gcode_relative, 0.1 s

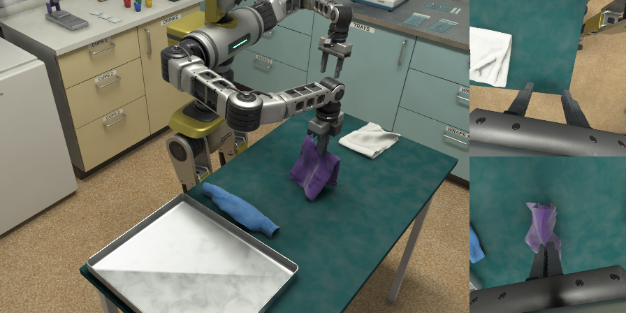R 447 -34 148, 0 1 -100, 18 98 1, 3. L 281 340 203, -1 -10 -99, -98 19 -1, 51. Base. Camera 881 -1111 1003, -45 64 -62, 81 58 1

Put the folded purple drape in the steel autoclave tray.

T1 G91 G1 X-2.9 Y-1.6 Z7.8 A0.0 B0.0 C0.0 S3.6
